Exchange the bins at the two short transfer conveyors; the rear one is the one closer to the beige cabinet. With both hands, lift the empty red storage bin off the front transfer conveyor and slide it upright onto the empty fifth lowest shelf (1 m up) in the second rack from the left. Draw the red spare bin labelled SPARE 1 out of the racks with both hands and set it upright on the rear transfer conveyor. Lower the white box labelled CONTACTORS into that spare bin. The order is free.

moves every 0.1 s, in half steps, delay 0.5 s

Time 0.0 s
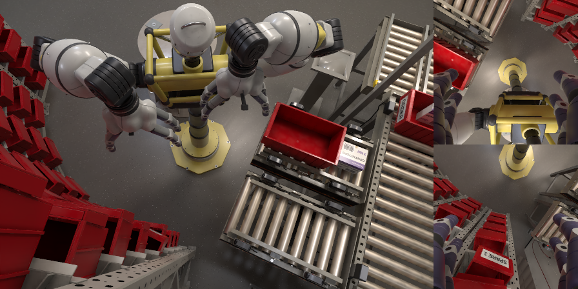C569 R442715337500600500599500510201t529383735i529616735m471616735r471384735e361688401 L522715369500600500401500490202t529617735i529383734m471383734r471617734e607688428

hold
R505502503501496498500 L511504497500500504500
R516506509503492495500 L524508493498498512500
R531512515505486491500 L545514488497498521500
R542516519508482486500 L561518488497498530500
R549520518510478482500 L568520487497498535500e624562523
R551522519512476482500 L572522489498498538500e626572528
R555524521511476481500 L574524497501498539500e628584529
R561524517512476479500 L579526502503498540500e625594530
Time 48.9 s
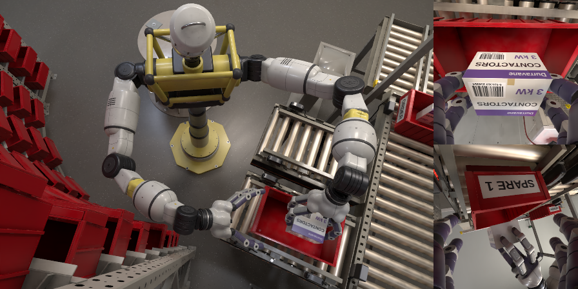C569 R552795275589545507505475597201t530383735i529617735m471617735r471383735e390804334 L607790269487593467593500463131t530580735i529424735m471423735r471580735e653744405

hold
L501494503
L501506503
L499526502
L500554500
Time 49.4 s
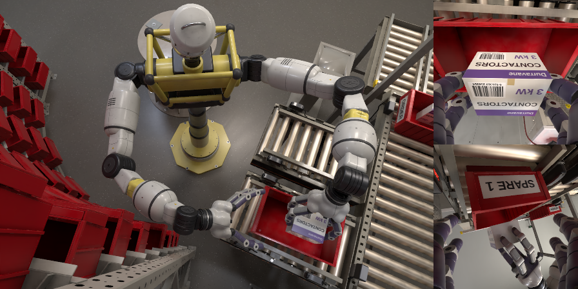C569 R552795275589545507505475597201t530383735i529617735m471617735r471383735e390804334 L607790269487593467593500463131t530580735i529424735m471423735r471580735e653744405

L503574499e521528507
L501586503e523530508
L500590504e522534505
L501584503e519532506
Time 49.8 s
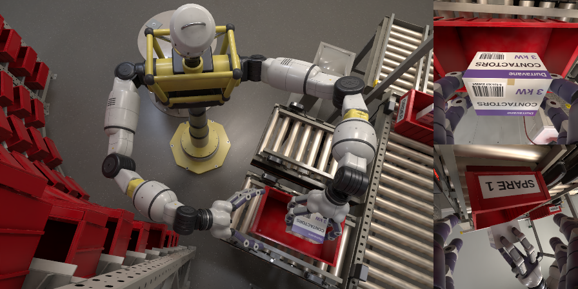C569 R552795275589545507505475597201t530383735i529617735m471617735r471383735e390804334 L607790269487593467593500463131t530580735i529424735m471423735r471580735e653744405

L502576501e516530504
L500558500e511522501
L501540503
L501528503
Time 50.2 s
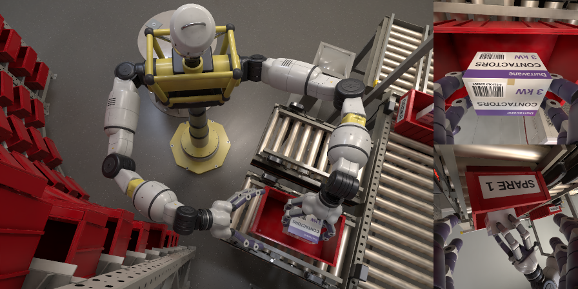C569 R552795275589545507505475597201t530383735i529617735m471617735r471383735e390804334 L607806269487593467593499463131t530580735i529424735m471423735r471580735e657750406

L501524503
L499516502
L497506501
hold
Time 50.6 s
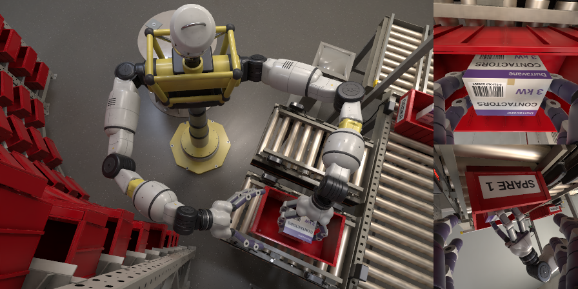C569 R552795275589545507505475597201t530383735i529617735m471617735r471383735e390804334 L607823269487593467593499463131t530580735i529424735m471423735r471580735e661756407

hold
hold
L500502500t500489500i500517500m500516500r500484500
Lt500501500i500500501m500500501r500500501
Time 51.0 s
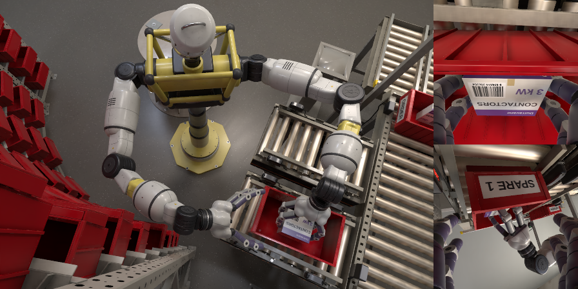C569 R552795275589545507505475597201t530383735i529617735m471617735r471383735e390804334 L607829269487593467593500463131t530580735i529424735m471423735r471580735e662759407

Lt500502500i500498500m500498500r500502500
Lt500504500i500496500m500496500r500503500
Lt500507500i500491500m500492500r500507500
Li500491500m500491500r500508500
Lt500502500i500494500m500494500r500505500
Li500499499m500499499r500499499
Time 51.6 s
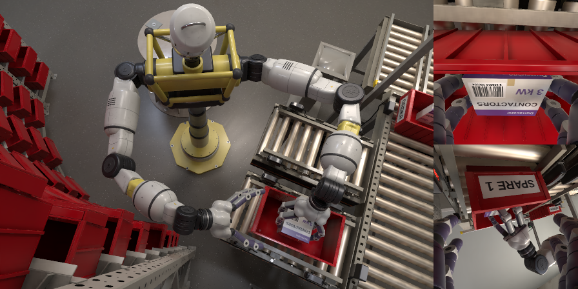C569 R552795275589545507505475597201t530383735i529617735m471617735r471383735e390804334 L607829269487593467593500463133t530581735i529423735m471422735r471581735e662759406

L500490500t500510499i500490499m500490499r500508499
L500474500t500510500i500490500
L500452500i500491500e491478500
L500434500e487470500
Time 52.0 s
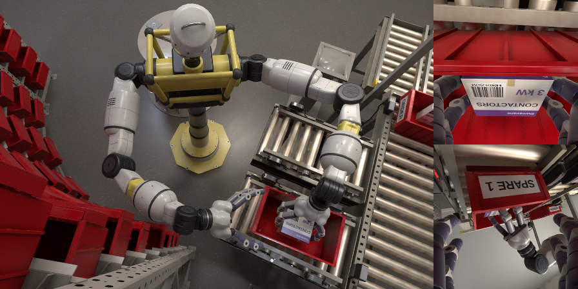C569 R552795275589545507505475597201t530383735i529617735m471617735r471383735e390804334 L607830269487593467593500463149t530588735i529414735m471414735r471588735e662759406

L500418500e483466498
L500410500e481464497
L500404500e478462495
L498402499e474462493
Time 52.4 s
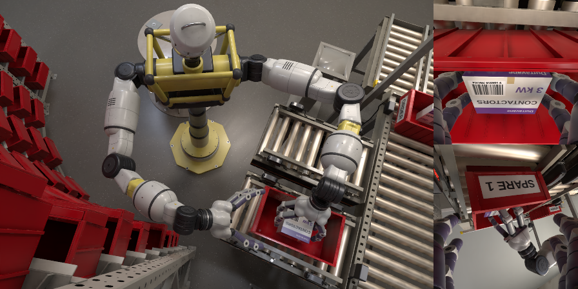C569 R552795275589545507505475597201t530383735i529617735m471617735r471383735e390804334 L607827269487593466593500463165t530596734i529405734m471406735r471595735e662759407

L500408500e473462492
L500416500e473464492
L498428499e475470491
L499442497e479476493
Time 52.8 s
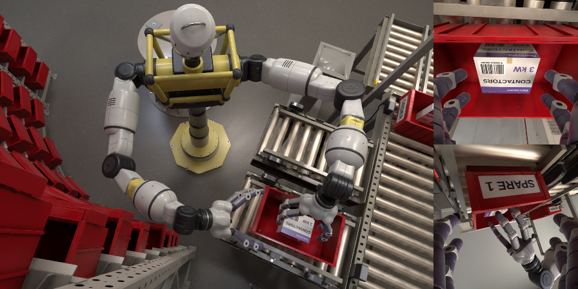C569 R552795275589545507505475597201t530383735i529617735m471617735r471383735e390804334 L607811269486593466593500463170t530598735i529403735m471403734r471597734e659752407

L499466497
L501486498
hold
hold
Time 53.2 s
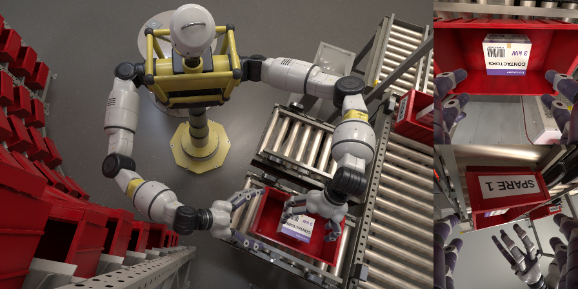C569 R552795275589545507505475597201t530383735i529617735m471617735r471383735e390804334 L607791269486593467593500462170t530598735i529403735m471403734r471597734e654744406

hold
R499482502
R499462506
R499438511
